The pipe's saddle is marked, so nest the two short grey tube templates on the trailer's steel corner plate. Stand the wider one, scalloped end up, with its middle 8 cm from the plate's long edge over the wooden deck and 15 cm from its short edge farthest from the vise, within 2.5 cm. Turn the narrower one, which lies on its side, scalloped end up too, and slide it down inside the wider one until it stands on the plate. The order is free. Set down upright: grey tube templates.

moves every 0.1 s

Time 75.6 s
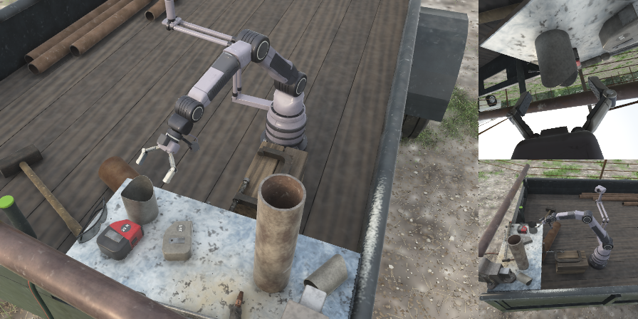C545 R442692426451560437579500438092

R491510489
R487516484
R486517481
R486518482
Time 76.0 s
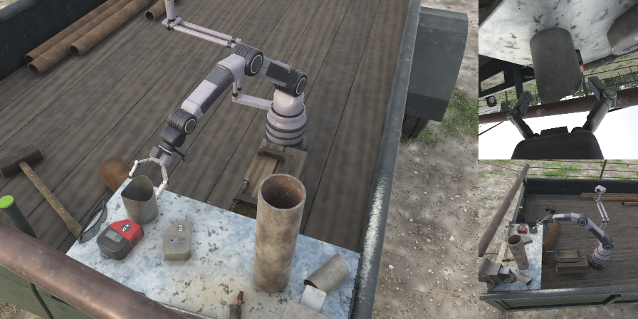C545 R436699419451560437579500438092

R487516483
R489513487
R492510490
R495505494
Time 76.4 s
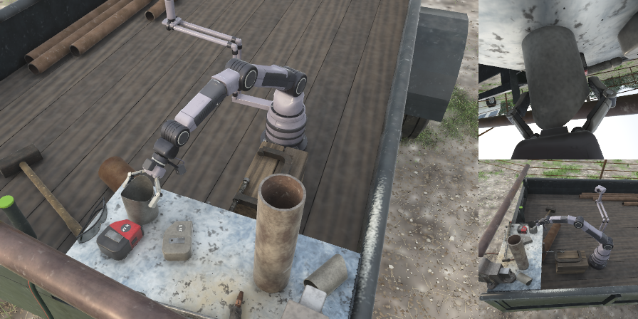C545 R432704414451560437579500438092

hold
R499500499
hold
R500501500500500500483
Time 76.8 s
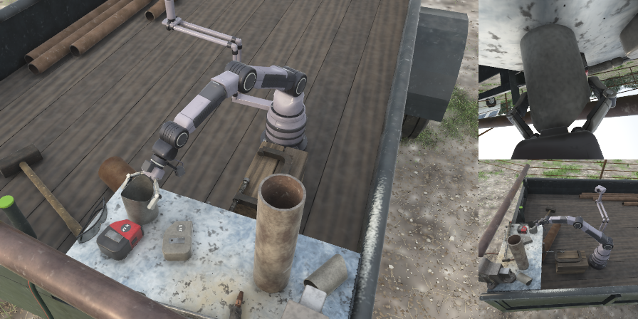C545 R432704413451560437579500438092

hold
hold
hold
hold
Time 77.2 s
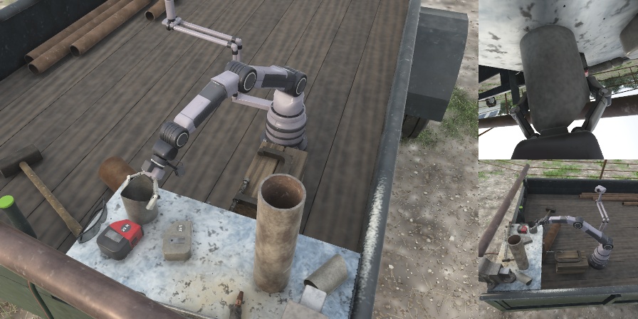C545 R432704414451560437579500438086

hold
R500498500
R500494500
R500489500
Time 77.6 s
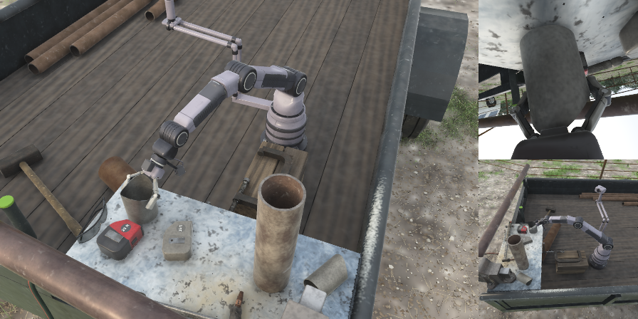C545 R432703414451560437579500438085

R500487500
R500489500
hold
hold
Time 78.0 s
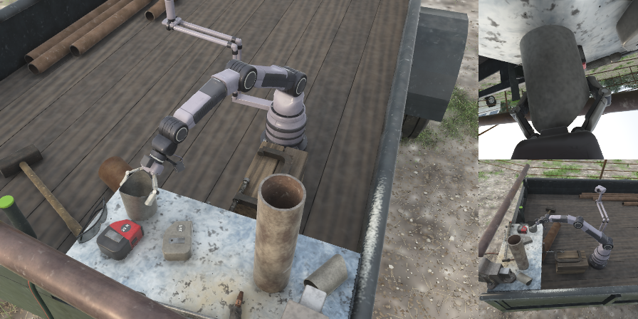C545 R432700414451560437579500438085

hold
R510500500500498500500
R519501500500497500500
R523504499500497500500
R520509500
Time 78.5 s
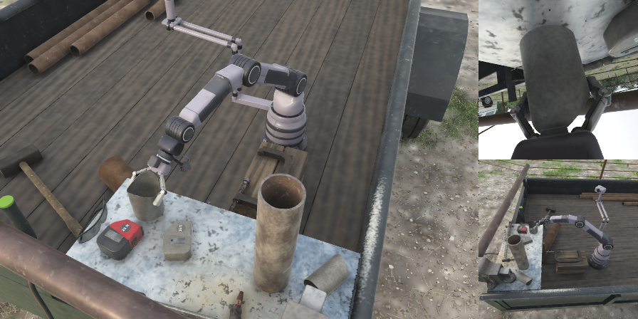C545 R437700414452560436580500440085

R513510500500499500500
R506509500
R502506500
R501503500500500500514
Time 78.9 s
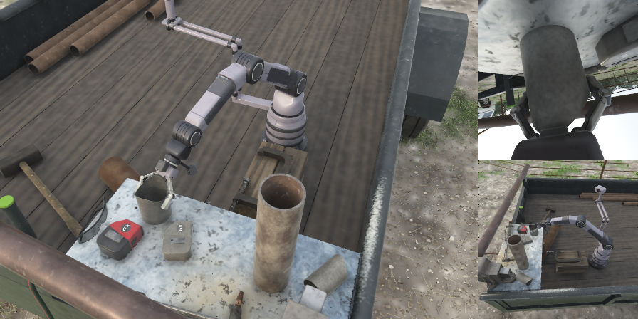C545 R442704413453560435581500442085

hold
hold
hold
hold
hold
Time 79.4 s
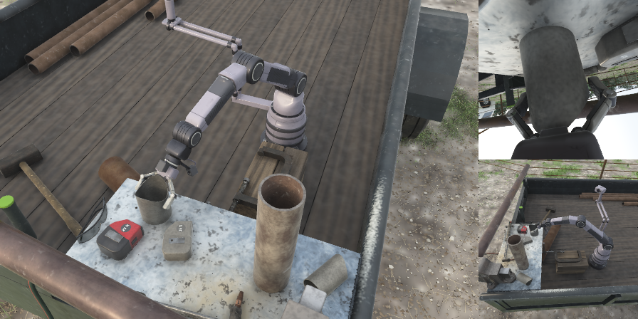C545 R442704413453560435581500442092

R504496505500500499500
R509490510499501498500
R519485513494503496500
R530484513489506492500
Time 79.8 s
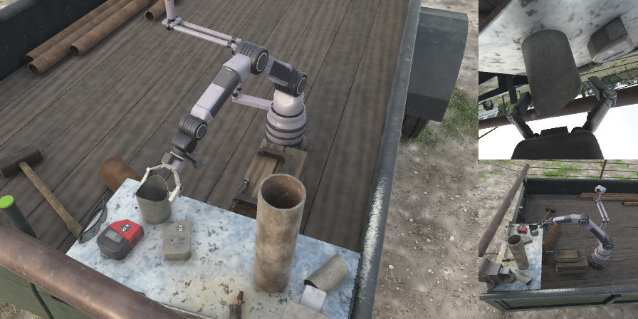C545 R447700418454558433579493439092

R543486508484507488500
R552490500482507486500
R559495493482505486500
R562498489484502486500
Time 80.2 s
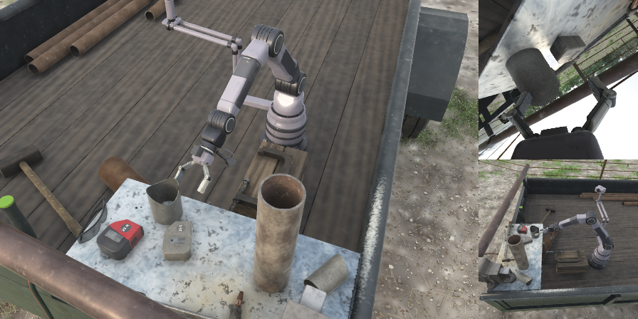C545 R470696418458549424569463438092

R562501485486499487500
R562502483488497487460
R563503482488496487460
R561503481489496488460
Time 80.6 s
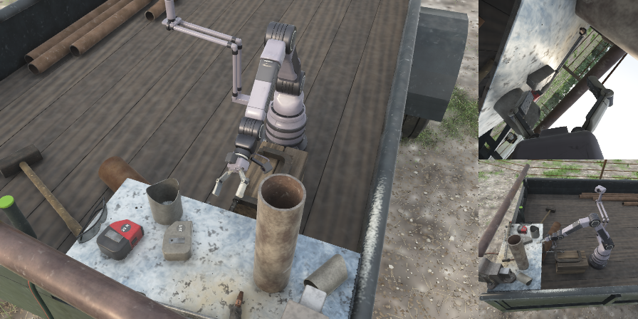C545 R496697411470541414562440449085

R561505480489496488460
R561505479489495487460
R561506479489494486460
R560506479488495486465
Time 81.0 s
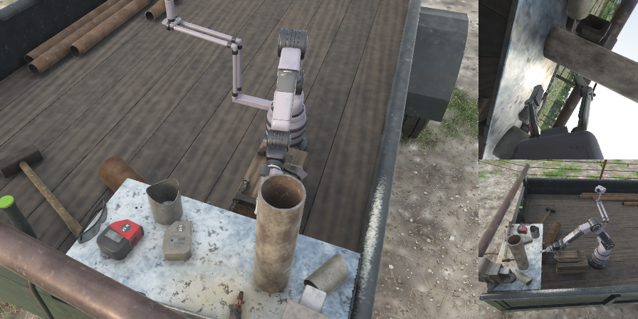C545 R518699404481533408553424462055

R560506478488495485500
R560506477487495484500
R559506476486494481500
R557507476485495479500
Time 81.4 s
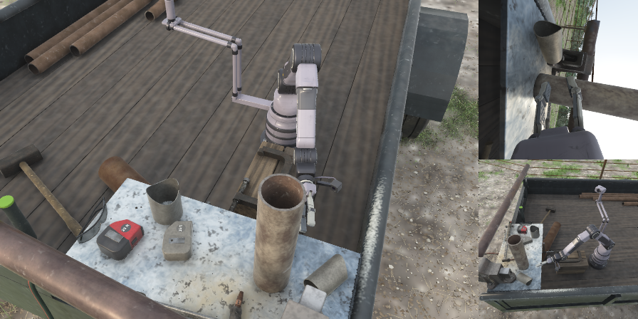C545 R546702393496516401531406483029

R552507476483495477500
R545506478482496475500
R532505483484496476500
R520504489487497481500
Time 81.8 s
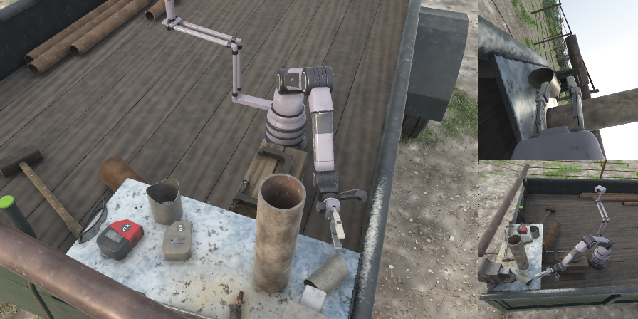C545 R563704385502493400498400507029

R508502495493499489500
R502500498497500496500
hold
R500500500
R500501499
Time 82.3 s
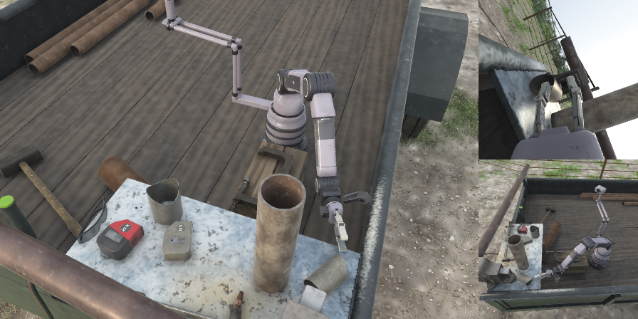C545 R564704384502489401491401511029

R499503491500499500500
R498506482
R496506476500499500500
R495504475500499500493
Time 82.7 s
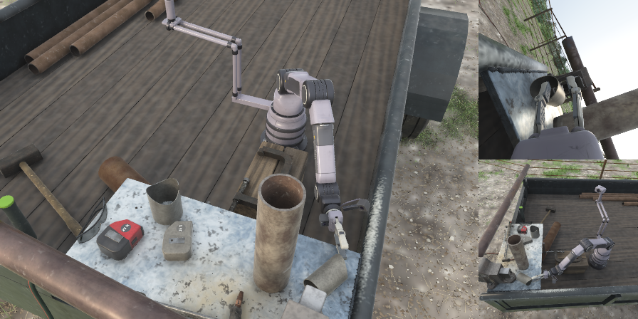C545 R564706378503489401491401511029

R494502477
R495500482
R497499489
R498499494
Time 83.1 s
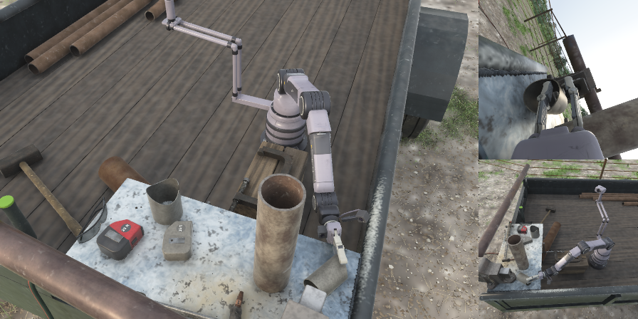C545 R562707371504488401491401511022

hold
hold
hold
R500500500500500500478
hold
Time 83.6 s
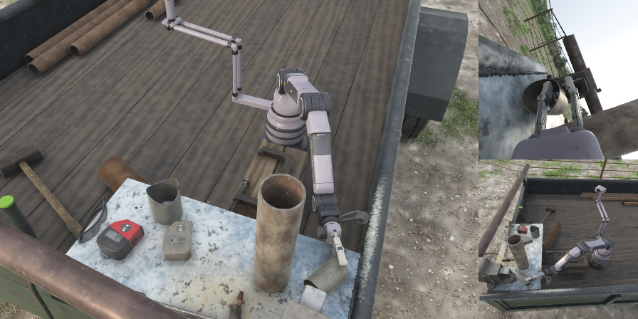C545 R562707370504489401491401511022

hold
hold
hold
hold
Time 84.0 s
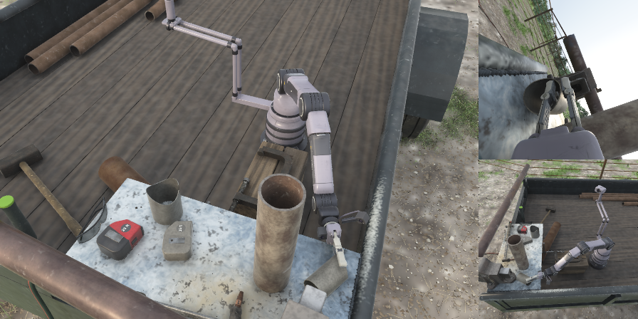C545 R562707370504489401491401511012

hold
hold
R500497500
R500490500
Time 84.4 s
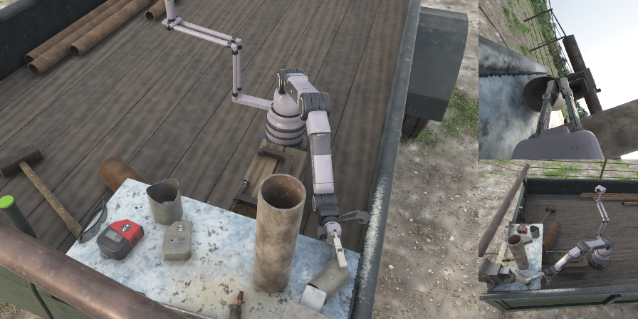C545 R562707370504488401491401511007

R500483500
R500480500
R500484500
R500491500
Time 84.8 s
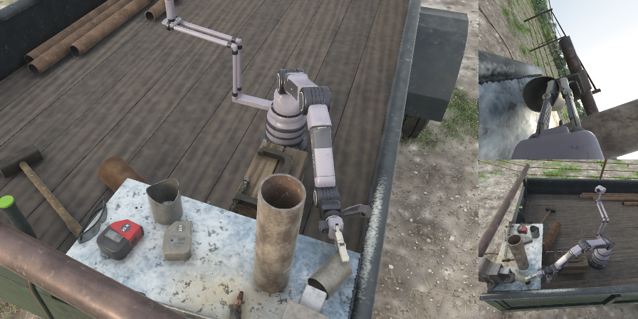C545 R562700370504489401491401511007

hold
hold
hold
R495495511506500497500
R489490524512501493500
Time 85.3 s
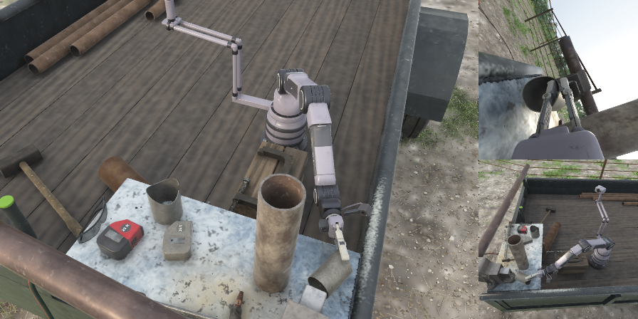C545 R561699371504492400489401508007

R481483536517503489500
R475481543519504486500
R469478546519506483500
R463478543517509482500
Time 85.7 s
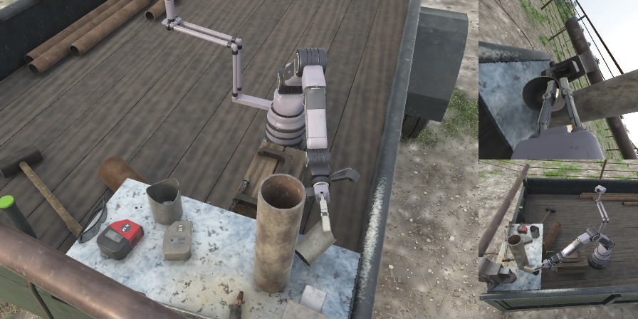C545 R553692385500514401474405486007

R459478538514511482500
R455477533511512482500
R451477529509513482500
R449477525508514482500
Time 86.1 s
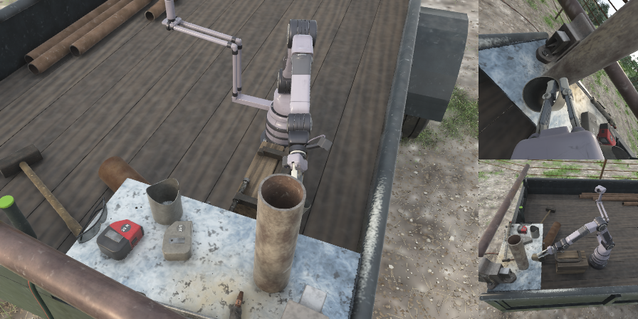C545 R535683400491534407447419475007

R447479522506515483500
R445479519505516483500
R444481516504516483500
R443482513503516483500
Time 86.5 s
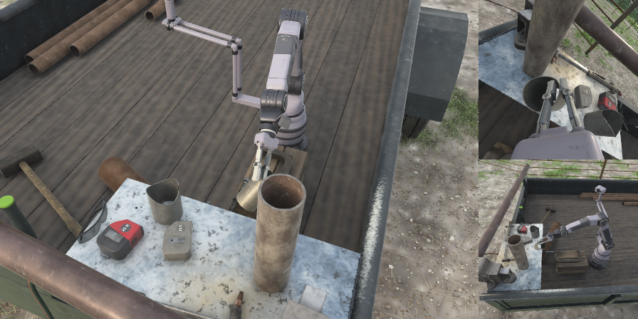C545 R513674409482546413424437483007

R441484511502517484500
R441486509501517484500
R441488508500517484500
R441490507500516484500
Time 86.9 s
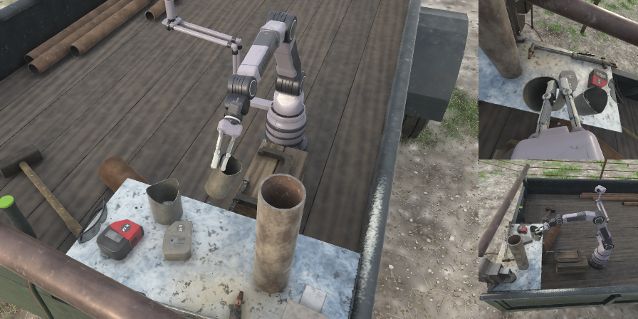C545 R488668413474554420409458501007

R440492506500516484500
R440495505499516485500
R440499505498516485500
R443501505497515486500
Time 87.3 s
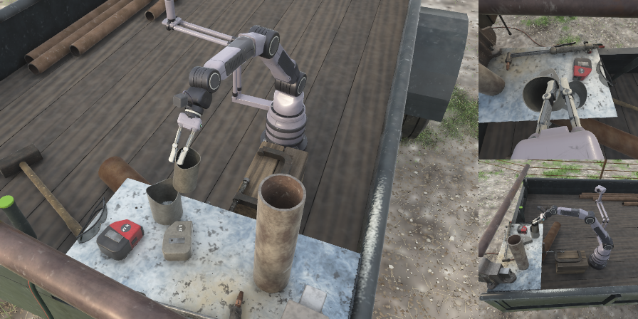C545 R463665415469561427405480523007

R451503505497513488500
R464504504497510491500
R480503503
hold
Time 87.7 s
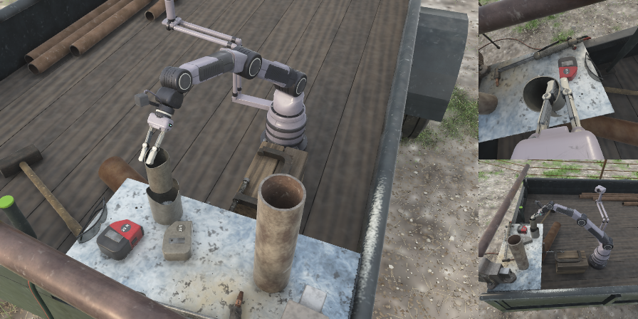C545 R445667417467564430408496540007

hold
hold
R500499500
R500500500
R500507500500501499500
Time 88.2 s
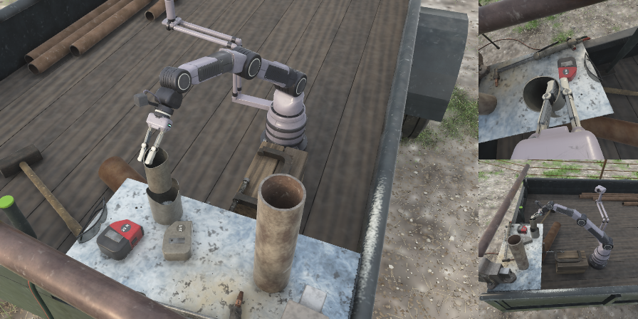C545 R444667417467564430408496540007

R501516501501501498500
R501525502
R500530502501500499500
R500532501
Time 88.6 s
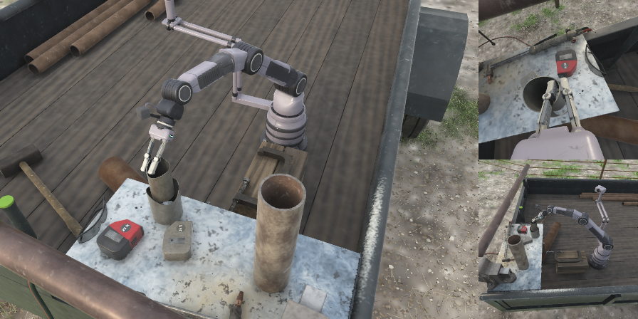C545 R444677417467565431409497541007

R499532501
R498529501
R496525501
R493518500
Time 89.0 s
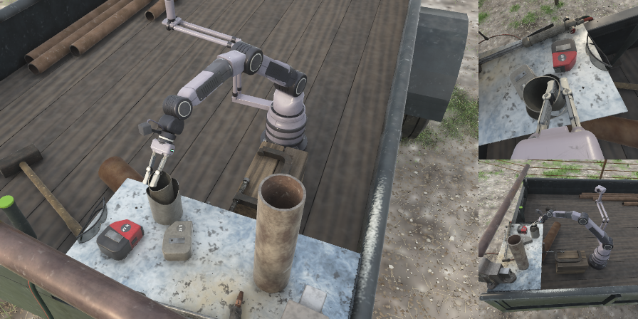C545 R443690418467565432409497541007

R490511500500500499500
R487504500
R486502501
R486501501
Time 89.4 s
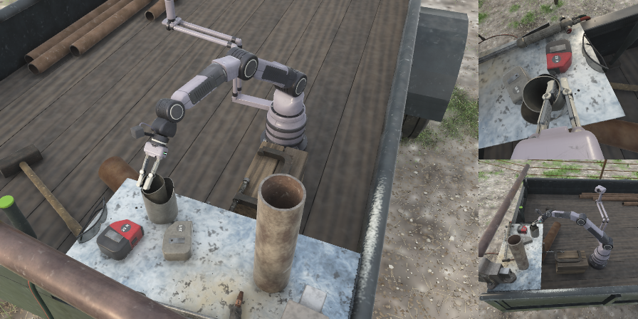C545 R438692418468565431409498541007

R486502500
R489502500
R494502500
R501503500
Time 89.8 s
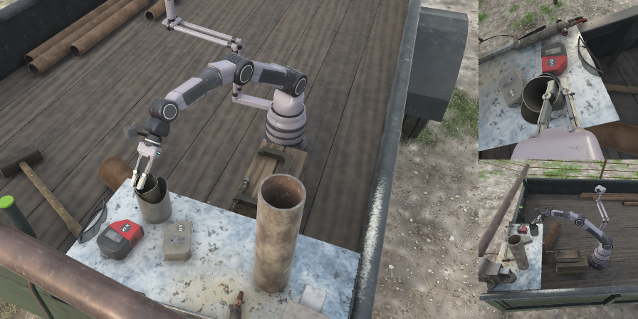C545 R434692418468565431409498541007

R507503499
R510504499
R511504498
R508502499
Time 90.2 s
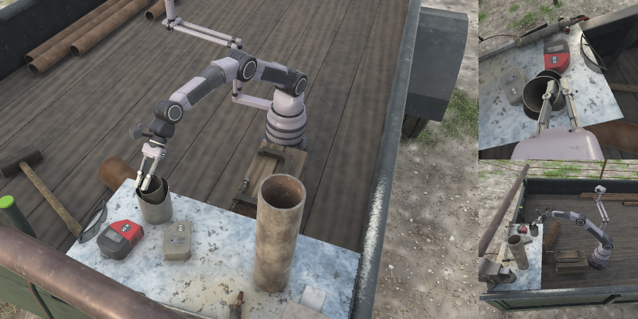C545 R438693418467565432409497541007

hold
hold
hold
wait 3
R499498500
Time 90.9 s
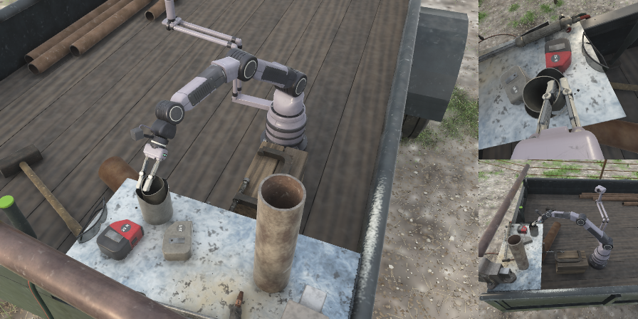C545 R438693418468565432409498541007

hold
hold
hold
R503503499
R505506498
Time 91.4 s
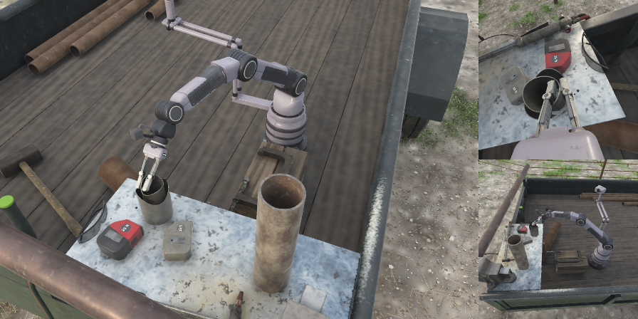C545 R438693417468565432409498541007

R505509498
R503509499
R501509499
R501507500
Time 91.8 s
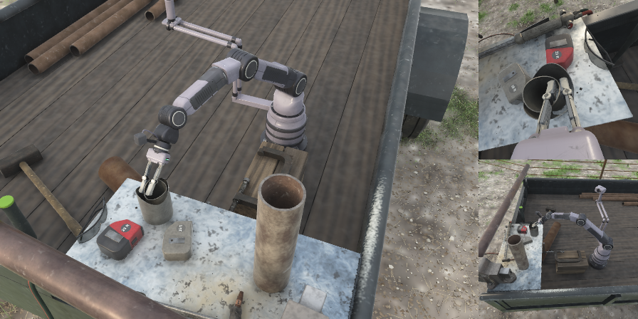C545 R440697417468565432409498541007

hold
R500500500
hold
hold
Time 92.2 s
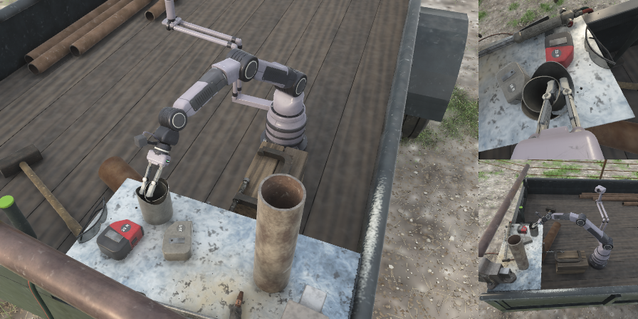C545 R440698417468565432409498541007

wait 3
R500500500
hold
hold
R500501500500500500514
R500501500500500500506
hold
hold
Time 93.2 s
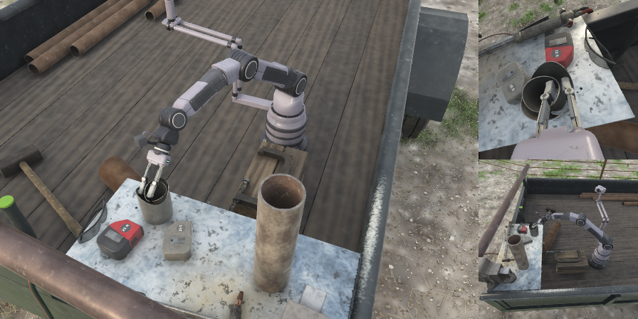C545 R440698417468565432409498541013

R501498501
R503494503
R504487506
R505483509
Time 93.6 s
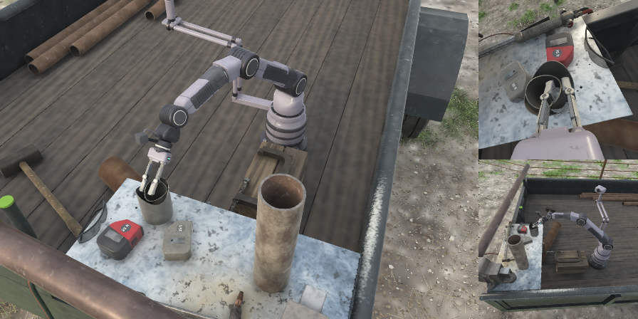C545 R440697418468566432409498541013

R506478513
R508475517
R509473521500500500540
R511471524500500500540
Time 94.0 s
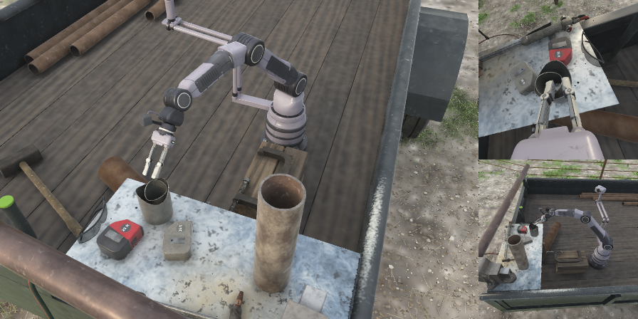C545 R444686425468565431409498541013

R512472524500500500540
R511476521500500500540
R507485515500500500535
R503493507
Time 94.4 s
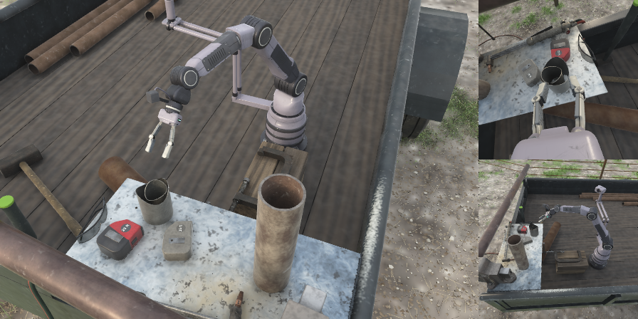C545 R447676433468565431409498541037

hold
hold
R500500500
hold
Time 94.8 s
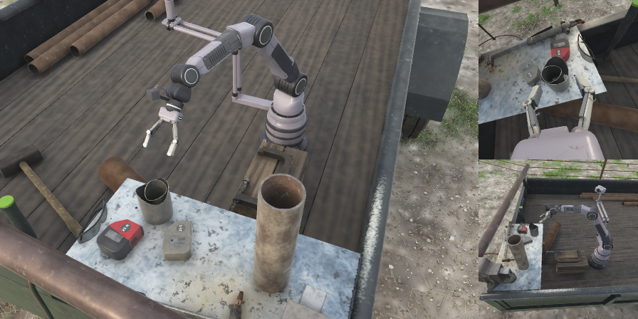C545 R448675434468565431409498541059

hold
hold
hold
hold
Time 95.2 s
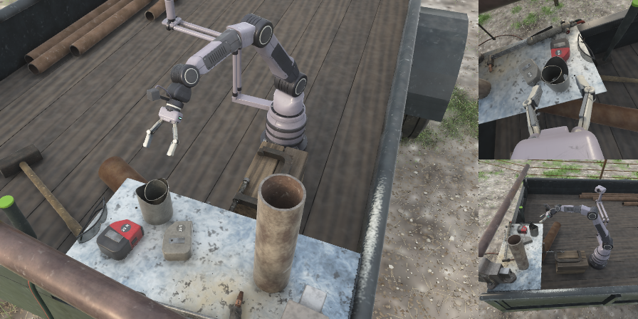C545 R448675434468565431409498541059

hold
hold
hold
hold
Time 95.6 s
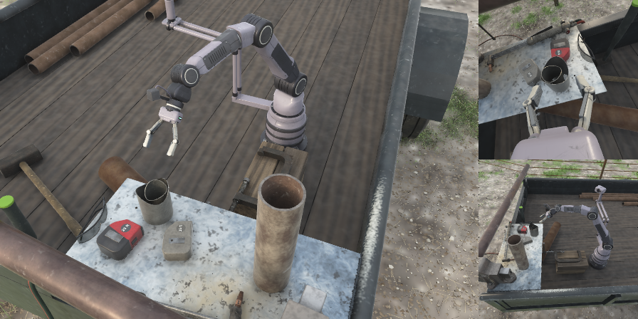C545 R448675434468565431409498541059

done
